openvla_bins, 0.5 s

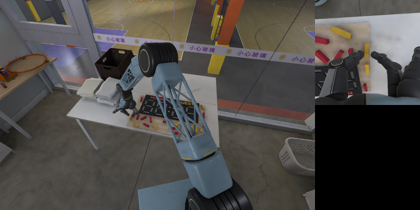R -213 74 1140, -1 69 73, -94 -25 22, 19, tips 0 -22 176, 30 125 157, 0 20 178, -30 125 157. Camera 929, 0 -68 -73

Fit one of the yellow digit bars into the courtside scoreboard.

128 131 132 128 126 126 32 128 128 128 128 128 128 128 128 128 128 128 128
